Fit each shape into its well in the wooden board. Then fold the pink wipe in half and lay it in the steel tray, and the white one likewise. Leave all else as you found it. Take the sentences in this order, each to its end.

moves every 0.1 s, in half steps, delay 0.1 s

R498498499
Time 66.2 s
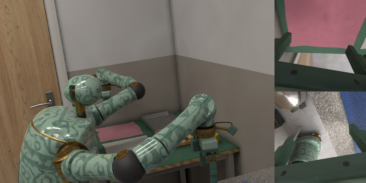C513 R539629492499600500507500400110e480599459 L441631720500600500507500400110e486593666

R498496499 L498496499
R498490499e497492501 L497490501e496492500
R497480501e496484503 L496482500e492484498
R496472500e494474504 L496476500e491478496
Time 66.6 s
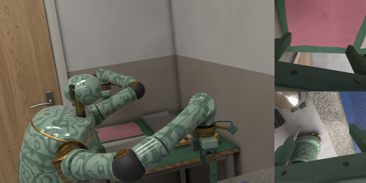C513 R539628492499600500507500400110e480598459 L441630720500600500507500400110e486592666

R497468501501500498500e493468505 L498470499501500498500e489474495
R497460501e491460509 L498462499e487466494
R496452500e492452512 L496454500e484460492
R496448498e493448514 L497450501e484456492
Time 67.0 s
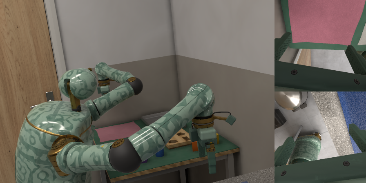C513 R539620492500600500507500400110e479591460 L440622720501600501507501400110e483586664

R500448500e493448514 L500450500e485456490
R500456500e494454513 L500456500e485458490
R498456499e492454512 L497456501e486460493
R497460501e492456512 L497460501e487464495
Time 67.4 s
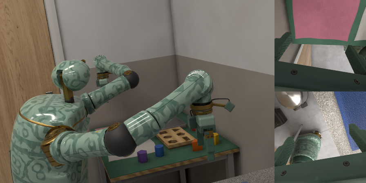C513 R539610492500600500507500400110e477580463 L440612720501600501507501400110e480577662

R499462502e493460510 L498464499e487466494
R500464500e495462511 L500464500e487466494
R498460499e494458513 L500460500e487464495
R498456499e492454512 L498456499e486460493
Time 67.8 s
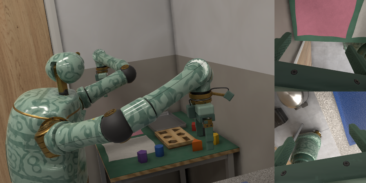C513 R539601492500600500507500400110e476571465 L440604720501600501507501400110e477569661

R498454499e493452514 L498456499e486458493
R500454500e493452514 L500454500e485458495
R500454500e493452514 L500454500e486456493
R499454502e493452514 L498454499e486456493
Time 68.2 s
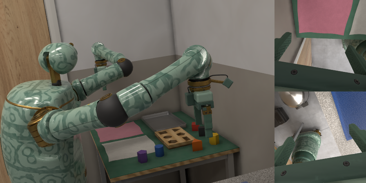C513 R539591492500600500507500400110e474560469 L440594720501600501507500400110e474560659

R498454499e493450514 L498452499e487458495
R498460499e494456513 L499458502e488464496
R500464500e496460512 L499464502e490466497
R500462500e495460513 L500464500e489466495
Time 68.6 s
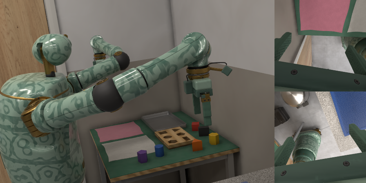C513 R539582492500600500507500400110e473550472 L440585720501600501507501400110e471551658

R500460500e495458513 L498462499e488464496
R498458499e497454514 L498458499e488462496
R499456502e496452516 L500454500e488458496
R500458500e496456516 L500456500e488458496
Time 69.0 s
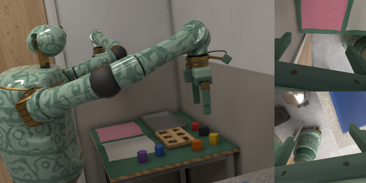C513 R539573492500600500507500400110e472541475 L440576720501600501507501400110e469543657

R500464500e498462513 L500464500e493464496
R500464500e498462513 L500464500e492466498
R498460499e495458513 L498462499e493464496
R497468501e496466512 L498468499e495470497
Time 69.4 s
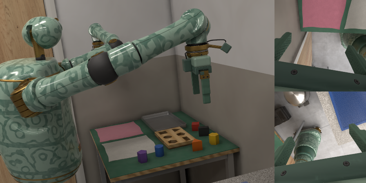C513 R539564492500600500507500400110e471530479 L441567720501600501507501400110e467533656

R500478500e498476508 L500478500e496478498
R501476498e500474509 L500474500e496476500
R500472500e502474510 L500472500e496476500
R497466501e500466513 L497466501e495470497
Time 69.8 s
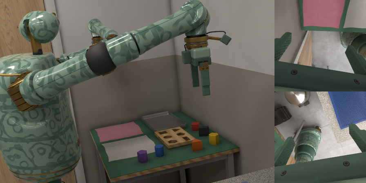C513 R539560492500600500507500400110e470525480 L441562720501600501507500400110e466529656

R497468501500500500500e498466513 L497470501e495470497
R498474499e499472511 L498476499e496476498
R500478500e500474509 L501476498e498478499
R500472500e501470512 L500470500e496474498
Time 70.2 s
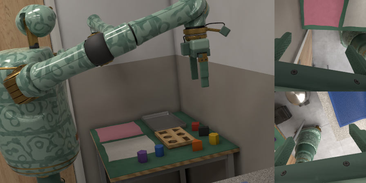C513 R539554492500600500507500400110e470519483 L441556720501600501507500400110e465524655

R500470500e500470513 L499470502e496472500
R498470499e502470514 L497470501e496472498
R500476500e501474512 L500474500499500502500e498476499
R500480500e501476507 L501480498e499480497
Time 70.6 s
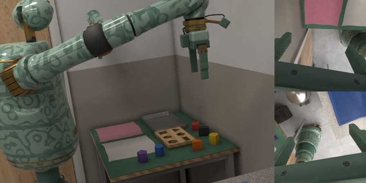C513 R539547492500600500507500400110e470511486 L441549720501600500507500400110e463517655

R500488500499500502500e501482503 L500488500e500490500
Re500492504
R500498500
hold
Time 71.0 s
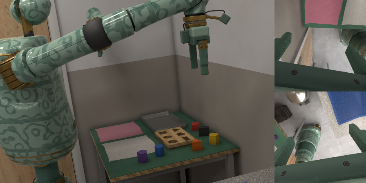C513 R539546492499600500507500400110e470509487 L441548720500600500507500400110e463515655

hold
hold
hold
L495500502501500503500
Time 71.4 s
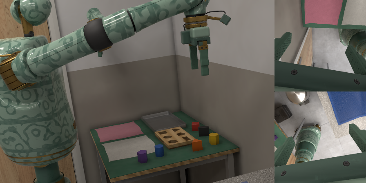C513 R539546492499600500507500400110e470509487 L441548720500600500507500400110e463515655

L487500503504502509500
L474502507507504517500
L460500509509506527500
L448496514513508536500e506540496
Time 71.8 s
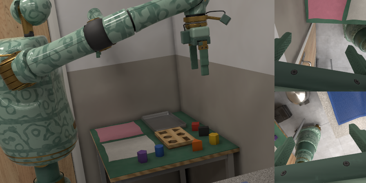C513 R540546492499600500507500400110e470509487 L437548721491600504504504400110e464518655

L439490519518510545500e506552496
L432480519520512555500e506566492
L429468520521514564500e503574495
L434450520522516572500
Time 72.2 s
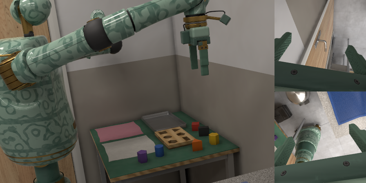C513 R539546492499600500507500400110e470509487 L424545725457589518492516402110e465529654

L443432520523518579500
L458414517526520587500e483602494
L481398511527522592500e475608487
L513386502527524598500e464614486
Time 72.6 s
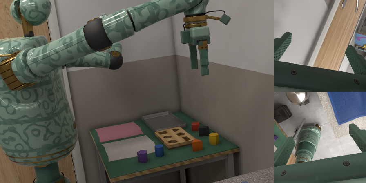C513 R539546492499600500507500400110e470509487 L413530729420546539467521408110e464549653

L547384490527526603500e453616487
L585392478527526607500e440616486
L621408465526526609500
L653434449527528610500
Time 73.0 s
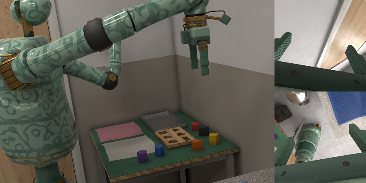C513 R539546492499600500507500400110e470509487 L426507726423472557441500419110e454573649

L678470431527530612500
L693512414527532612500
L693554400527532607500
L687596386525532607500e385568480
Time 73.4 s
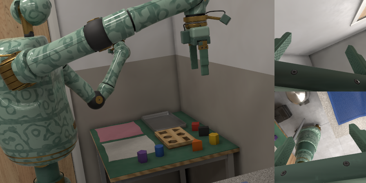C513 R539546492499600500507500400110e470509487 L465504710483420558439462430110e435594646

L666634375523532601500e384554477
L642664365523536597500e379544482
L609682364521536591500
L576694363519534586500
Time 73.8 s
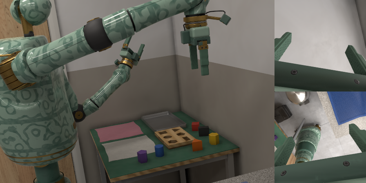C513 R539546492499600500507500400110e470509487 L501539680562431537464433435110e405607640

L542696367519534579500
L514684375516534571500
L490668385513532563500
L473652397511528555500
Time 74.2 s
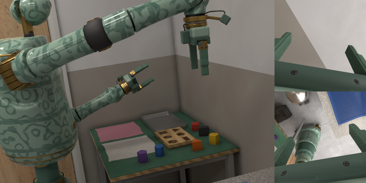C513 R539546492499600500507500400110e470509487 L507574656593466515484427433110e388609637

L466628411509524545500
L464604426508522538500
L466580443505518530500
L471556459503512521500
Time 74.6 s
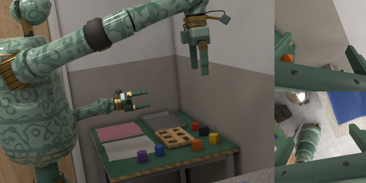C513 R539546492499600500507500400110e470509487 L500600638600496498496428431110e373607635

L481532475502508514500
L492512489
hold
hold
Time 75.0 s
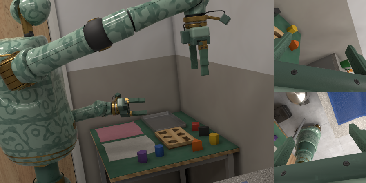C513 R539546492499600500507500400110e470509487 L496606633600505493498428430110e369606635

hold
hold
hold
L499498502
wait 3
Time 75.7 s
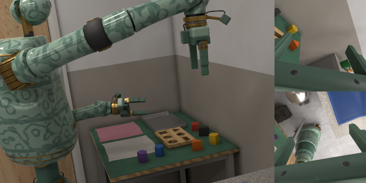C513 R539546492499600500507500400110e470509487 L496606633600505493498428430110e369606635

B500502503
B502512514
B504526531
B505539546
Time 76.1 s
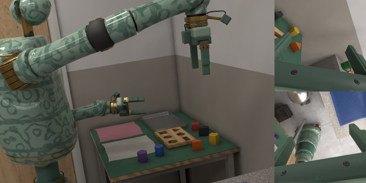C513 R542546498499600500509500400110e471509490 L495606638600505496500429430110e368606636

B506547556
B506549559
B506546555
B505537544
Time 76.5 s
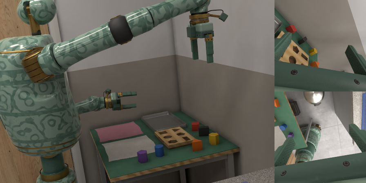C513 R552546548499600499526499403110e483509524 L483607678599505512512428431110e359606652

L499496493 B503525529
B501511513
B503504507
B509506512
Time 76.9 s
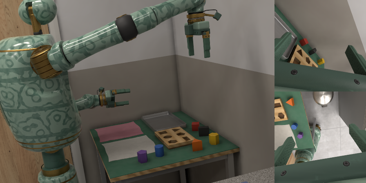C513 R553546569499600499533499406110e488509545 L475606694598505519517428432110e352606661

B515512521
B520517529
B523520535
B525522538
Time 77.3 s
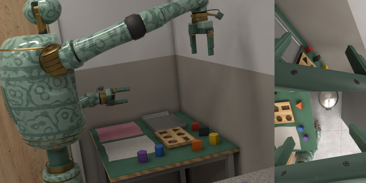C513 R560546588499600499540500408110e495509557 L473606707596505527522428434110e352606665

B526524540
B526524540
B525522538
B522519533
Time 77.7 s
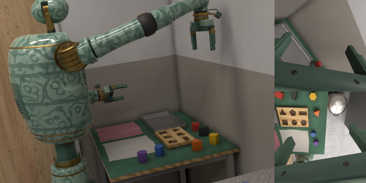C513 R568546622499600499550500413110e506509584 L467606730592505538529428437110e352606674

B518515526
B512511518
B507506510
hold
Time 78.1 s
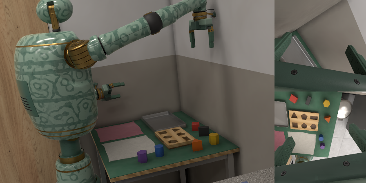C513 R570546643499600499556499417110e512509603 L462606744590505544534428439110e351606680

hold
hold
hold
hold
